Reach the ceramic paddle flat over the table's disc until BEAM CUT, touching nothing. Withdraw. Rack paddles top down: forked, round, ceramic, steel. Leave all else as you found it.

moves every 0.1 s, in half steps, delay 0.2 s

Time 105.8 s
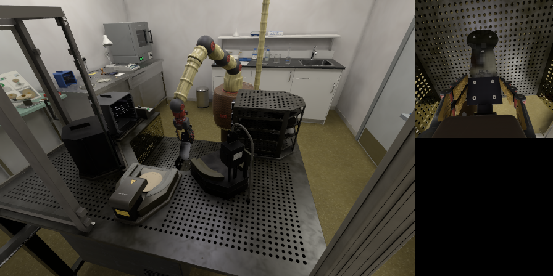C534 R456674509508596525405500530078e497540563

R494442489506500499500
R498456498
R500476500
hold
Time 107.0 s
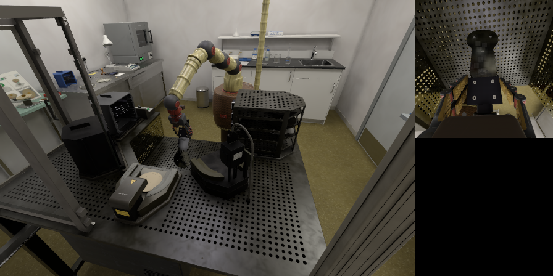C534 R455662504511593534405500530078e497545559

hold
R514472503500492500500
R530452502500482500500
R545428501498474502500
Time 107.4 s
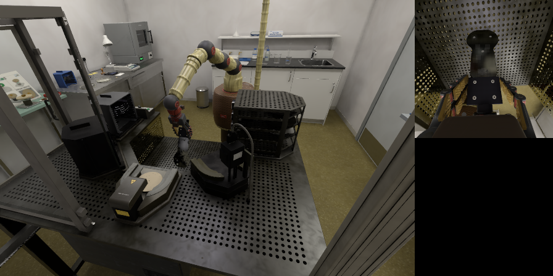C534 R455662504511593534405500530078e497546559

R553416502500468502500
R556408503500464502500
R556406505502464502500
R552404506500464500500
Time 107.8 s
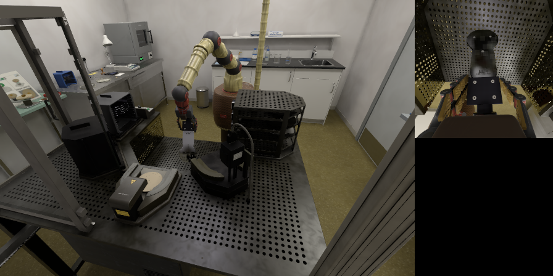C534 R465648504502593536400499509078e505534562

R549404510500464500500
R544404515500464502500
R542406516500464502500
R540414516500464500500
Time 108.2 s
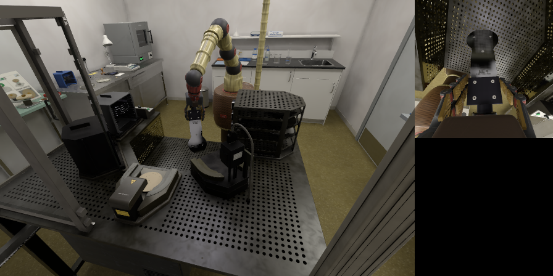C534 R476629505492593535402498481078e517519568

R536426513500464502500
R537434509500464502500
R537436507500464500500
R537438507500464500500
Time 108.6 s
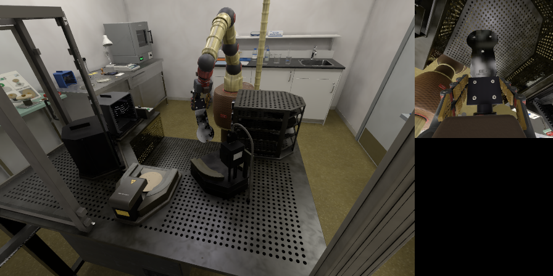C534 R484614508481593531411497455078e527506577

R535440509500464502500
R537444509500464502500
R537446507498464500500
R533450507498468500500
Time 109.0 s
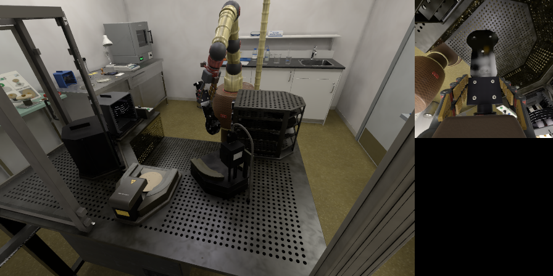C534 R492602509473593525427497432078e535499586

R527456505498472500500
R526470503498480500500
R527486499498486498500
R534508492497492495500
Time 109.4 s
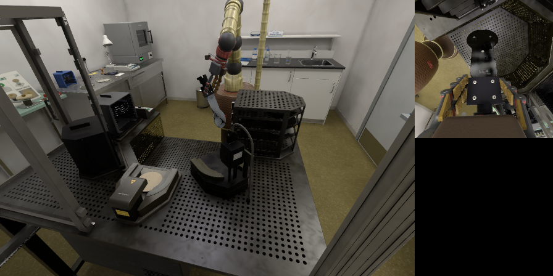C534 R499595509468593518443496418078e541493594

R539522487495496493500
R539526489495498493500
R530520492497500493500
R517508497497500495500
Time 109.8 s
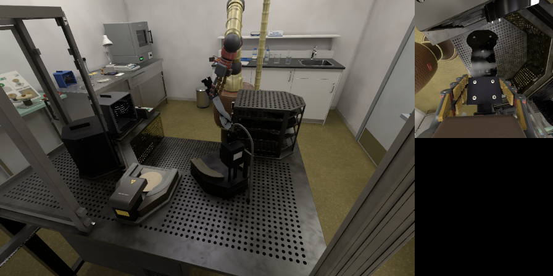C534 R506597507469594514449496414078e543492595

hold
hold
hold
hold
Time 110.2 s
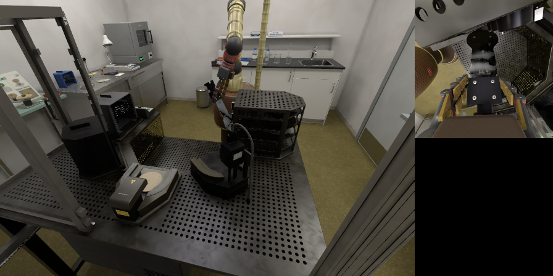C534 R510601506472595512449496414078e544493594

hold
hold
hold
R506500501499500496500
R513508498497500493500
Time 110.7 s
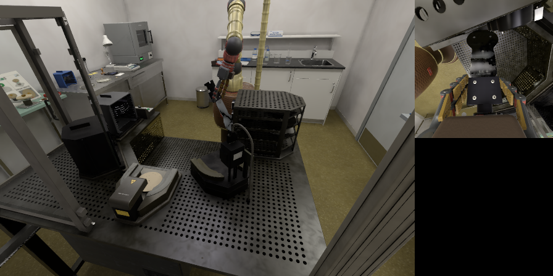C534 R510601506472595512449496414078e544493594

R513514498495500493500
R508514500493500493500
R497514504492496488500
R487516506491494484500
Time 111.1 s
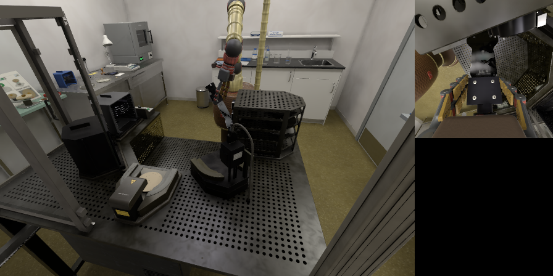C534 R512605505476597510449496414078e543493593

R475524505490490480500
R471530502488486477500
R472536499487486475500
R476538495487486473500
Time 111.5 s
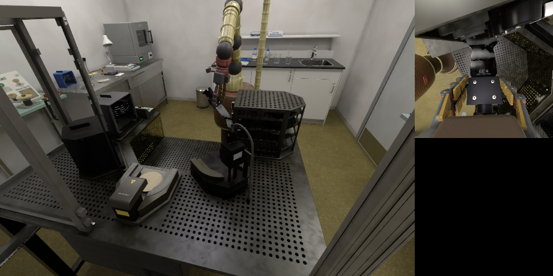C534 R509610505489599502454497411078e540493595

R484542489487486471500
R490544480487486471500
R499546473489488471500
R510548469490490469500
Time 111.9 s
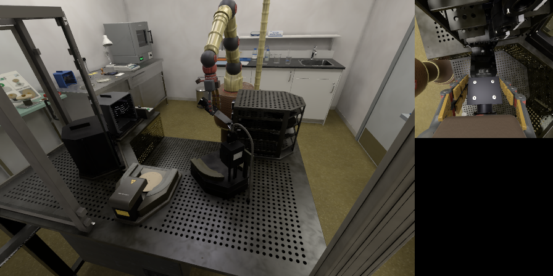C534 R505619503509599494462498408078e531495592

R525550464490490469500
R539548459492492470500
R548544454493494472500
R552540455495494475500
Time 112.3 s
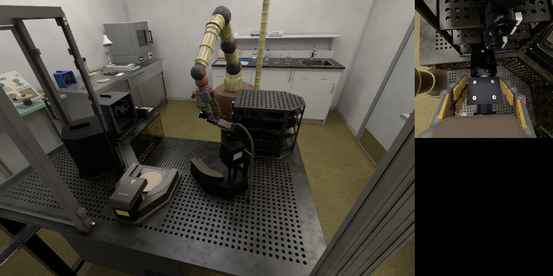C534 R508632495535593488471499404078e521504582

R554534462496496479500
R553528468496498481500
R554520476497500485500
R551510481496500489500
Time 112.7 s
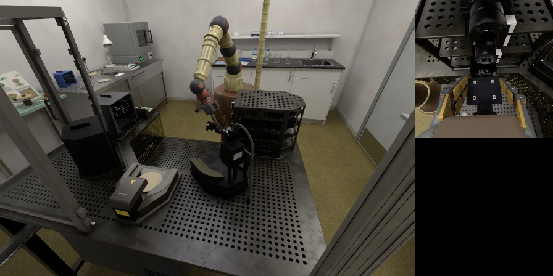C534 R517641486550586487474501403078e517516571

R545502488
R538496493499498496500
R527498497499498496500
R517502497499500494500
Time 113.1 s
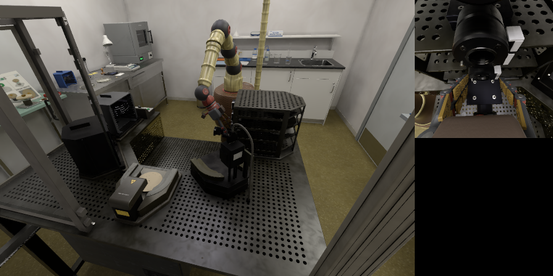C534 R528646480557581485475500403078e519520566

hold
hold
hold
hold
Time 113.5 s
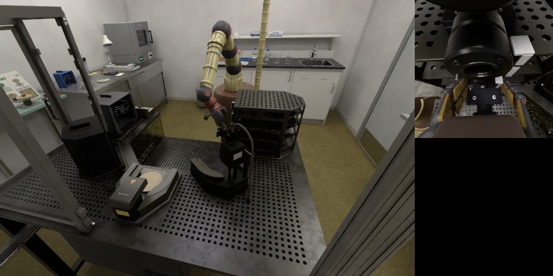C534 R531647479558580485475501403078e520522564

hold
hold
R501498504500500498514
hold
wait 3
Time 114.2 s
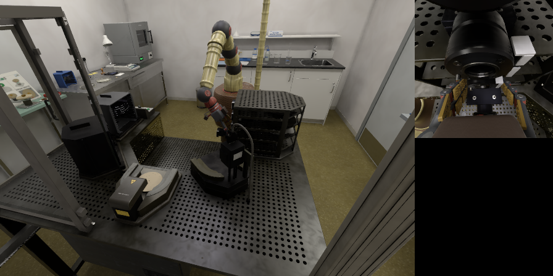C534 R532647479558580485475501403080e520522564

hold
R493496505499500496500
R482496507496500489500
R466496510495498483500
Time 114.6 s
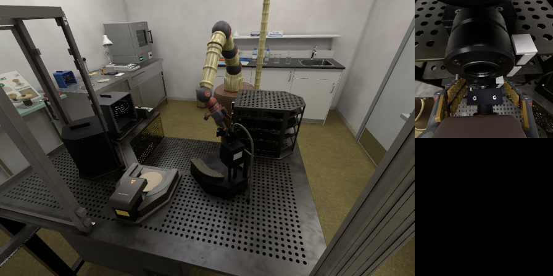C534 R532647479559579486475501403092e520522564

R453494511494498476500
R446494514493498472500
R446496516494500470500
R446496516494500470500
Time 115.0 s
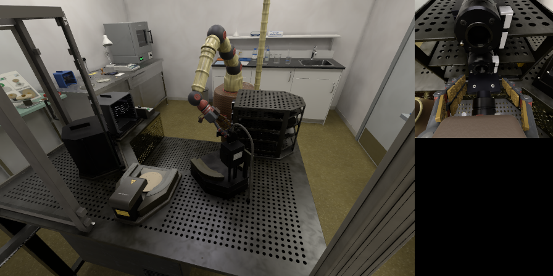C534 R524647481570570484476501403092e512527564

R451494513493498472500
R459494510494498476500
R472496509495500483500
R482496509496500489500
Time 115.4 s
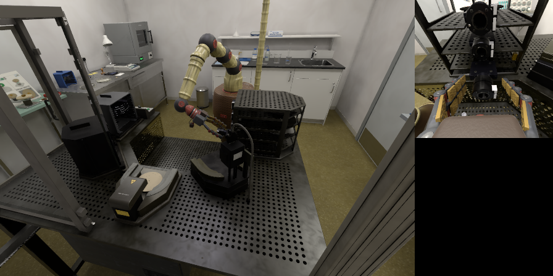C534 R513646483582553481477501403092e500537563

hold
hold
hold
hold
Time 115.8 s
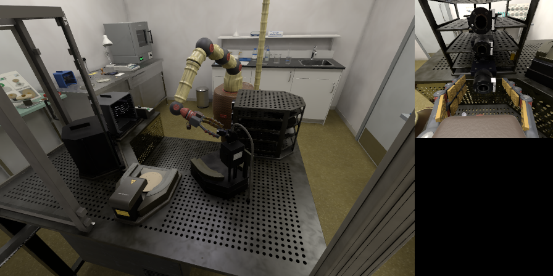C534 R510646484586547480477501403092e495542563

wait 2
R500496502
hold
R500498502
hold
R500496502
hold
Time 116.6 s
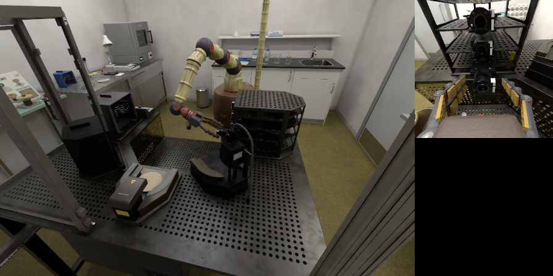C534 R510647484586547480477501403092e495542563

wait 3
R499496504500500500460
R499496504500500500460
R499496504500500500460
hold
R500496502500500500460
R500496502500500500460
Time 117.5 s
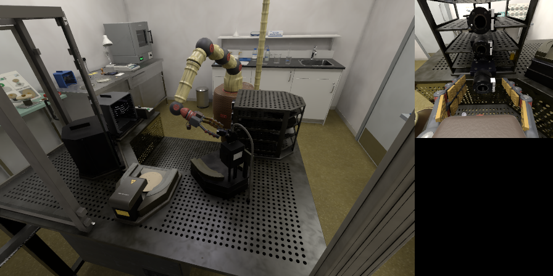C534 R510646484586548481477501403091e495542563

R500496502500500500460
R499496504498500500462
hold
hold
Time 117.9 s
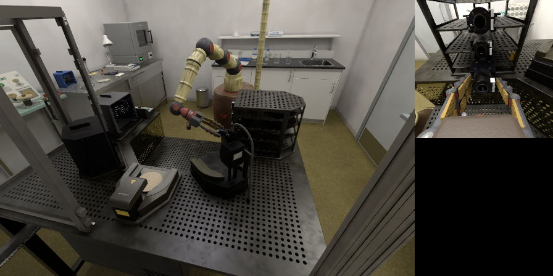C534 R509646484586548481477501403060e495543563

R500498502500500500500
hold
R502500502499500496500
R504504503498500489500
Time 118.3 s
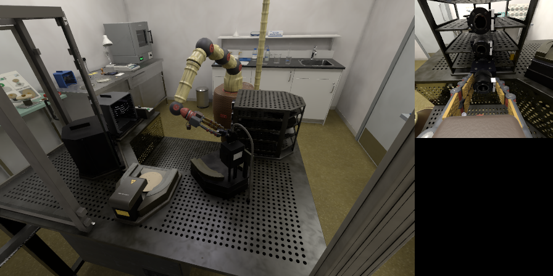C534 R509646484586547480477501403052e495543563

R506508503497500483500
R507508503497500483500
R516502501498500489500
R531496498
